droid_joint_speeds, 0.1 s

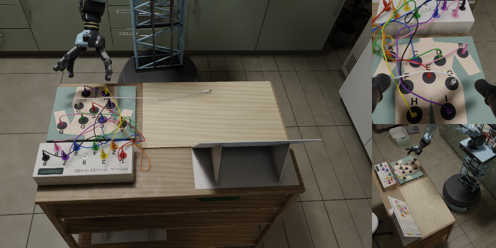R joints 18 49 -25 122 -42 -44 121, 654 -391 977, 68 -18 -71, -24 -97 2, 127, tips 0 -77 176, 30 124 157, 0 73 178, -30 125 157. Torso joints 654. Base. Camera 1691 -246 1970, -58 16 -80, 19 98 6

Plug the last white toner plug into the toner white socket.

[-0.40, -0.13, 0.03, 0.28, 0.62, 0.23, -0.12, 0.26, 0.000, 0.020, 0.003, 0.000, 0.000, 0.000, 0.000, -0.037, 0.002, 0.000, 0.000, 0.000, 0.000, 0.000, 0.000, 0.00]
